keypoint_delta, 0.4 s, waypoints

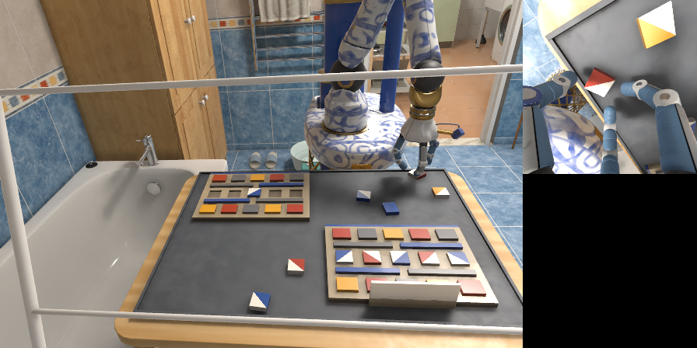R 374 546 881, 0 100 0, -88 0 -48, 53, tips 0 -54 146, 21 12 146, -22 13 147. Base. Camera 593, -4 52 85, 100 8 0

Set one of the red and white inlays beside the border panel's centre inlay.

R499521500485499493513499508t500513500i496498500m506497499 B500500500
